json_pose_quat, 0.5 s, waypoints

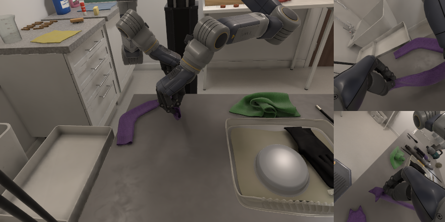R 363 -13 881, 1 1 -100, -9 100 1, 0, tips 16 44 124, 24 50 125, 6 50 125, -10 43 56, -22 42 51. L 541 4 881, 3 2 -100, -32 95 0, 0, tips 15 -35 123, 24 -45 124, 6 -44 124, -10 -43 56, -22 -42 51. Base. Camera 1062 78 1267, -79 -14 -60, -11 99 -8
{"right": {"position": [0.363, -0.013, 0.881], "rotation": [0.003, -0.044, 0.999, 0.004], "gripper": 0.000, "thumb": [0.016, 0.044, 0.124], "index": [0.024, 0.050, 0.125], "middle": [0.006, 0.050, 0.125], "ring": [-0.010, 0.043, 0.056], "little": [-0.022, 0.042, 0.051]}, "left": {"position": [0.541, 0.004, 0.881], "rotation": [0.018, -0.164, 0.986, 0.005], "gripper": 0.000, "thumb": [0.015, -0.035, 0.123], "index": [0.024, -0.045, 0.124], "middle": [0.006, -0.044, 0.124], "ring": [-0.010, -0.043, 0.056], "little": [-0.022, -0.042, 0.051]}, "base": [0.000, 0.000, 0.000]}

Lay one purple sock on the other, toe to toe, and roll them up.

{"right": {"position": [0.351, -0.157, 0.879], "rotation": [0.001, 0.119, 0.993, 0.001], "thumb": [0.020, 0.079, 0.104], "index": [0.019, 0.034, 0.117], "middle": [0.005, 0.034, 0.115], "ring": [-0.010, 0.044, 0.056], "little": [-0.021, 0.042, 0.050]}, "left": {"position": [0.530, -0.199, 0.879], "rotation": [0.047, -0.157, 0.986, 0.008], "thumb": [0.020, -0.068, 0.107], "index": [0.017, -0.031, 0.116], "middle": [0.004, -0.030, 0.114], "ring": [-0.011, -0.042, 0.056], "little": [-0.021, -0.041, 0.052]}}
